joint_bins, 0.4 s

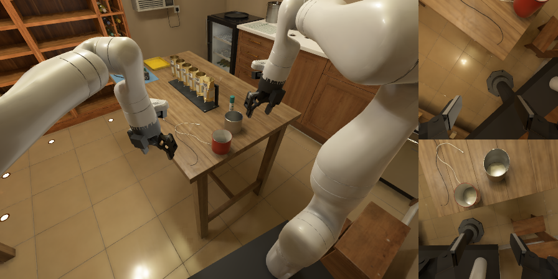R joints 7 8 36 90 -13 80 25, 439 -449 240, 13 8 -99, -8 -99 -9, 73. L joints 47 32 7 61 -8 83 4, 452 -70 194, 0 -9 -100, -70 -71 6, 85. Camera 17 -37 650, 64 -32 -70, -45 -89 0

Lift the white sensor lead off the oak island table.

130 140 111 139 101 89 166 168 128 128 128 128 128 128 128 255
